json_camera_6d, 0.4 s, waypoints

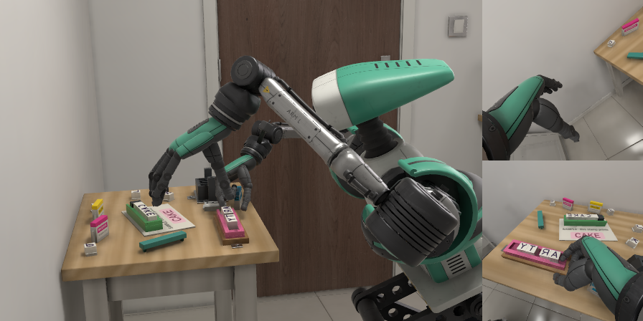R -16 111 1499, 10 94 -33, -99 7 -12, 16, tips 15 25 124, 16 69 125, 6 43 73, -10 41 65, -22 40 58. L -79 57 1032, 3 97 23, 100 -4 3, 96, tips 15 12 123, 21 -106 124, 4 -106 125, -13 -107 122, -28 -104 102. Camera 501, -3 -97 -24
{"right": {"position": [-0.016, 0.111, 1.499], "rotation": [0.086, -0.343, -0.936, -0.991, 0.065, -0.115], "gripper": 0.016, "thumb": [0.015, 0.025, 0.124], "index": [0.016, 0.069, 0.125], "middle": [0.006, 0.043, 0.073], "ring": [-0.010, 0.041, 0.065], "little": [-0.022, 0.040, 0.058]}, "left": {"position": [-0.079, 0.057, 1.032], "rotation": [-0.039, -0.230, 0.972, 0.999, -0.038, 0.031], "gripper": 0.096, "thumb": [0.015, 0.012, 0.123], "index": [0.021, -0.106, 0.124], "middle": [0.004, -0.106, 0.125], "ring": [-0.013, -0.107, 0.122], "little": [-0.028, -0.104, 0.102]}}

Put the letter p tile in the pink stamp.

{"right": {"position": [-0.014, 0.115, 1.484], "rotation": [0.087, -0.344, -0.935, -0.991, 0.065, -0.116], "gripper": 0.016, "thumb": [0.015, 0.025, 0.124], "index": [0.016, 0.069, 0.125], "middle": [0.006, 0.043, 0.074], "ring": [-0.010, 0.041, 0.066], "little": [-0.022, 0.039, 0.060]}, "left": {"position": [-0.079, 0.057, 1.033], "rotation": [-0.050, -0.239, 0.970, 0.998, -0.041, 0.041], "gripper": 0.096, "thumb": [0.015, 0.012, 0.123], "index": [0.021, -0.106, 0.124], "middle": [0.004, -0.106, 0.125], "ring": [-0.013, -0.107, 0.122], "little": [-0.028, -0.104, 0.102]}}
